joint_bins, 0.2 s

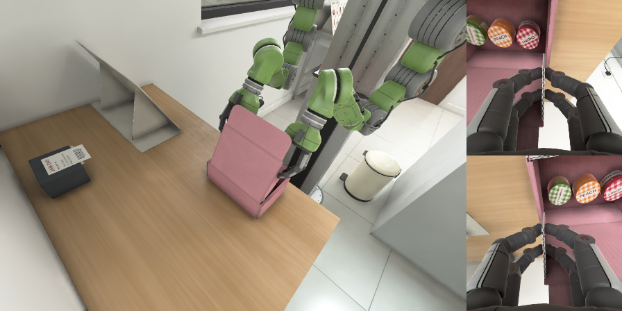R joints -16 -15 48 93 128 124 63, 532 -104 166, 47 -1 -88, 5 100 1, 0, tips 18 -7 146, 18 6 146, -18 7 147, -18 -6 146. L joints -16 -13 46 95 127 126 62, 531 103 168, 46 1 -89, -5 100 -1, 0, tips 18 5 146, 18 -8 146, -18 -7 146, -18 5 146. Torso joints 732. Base. Camera 939 239 619, -55 -42 -72, -69 71 11

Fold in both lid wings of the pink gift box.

120 106 100 165 148 68 169 0 128 128 128 128 128 128 128 128 128 128 128 128 119 106 100 165 148 66 170 0 128 128 128 128 128 128 128 128 128 128 128 128 128 128 128 128
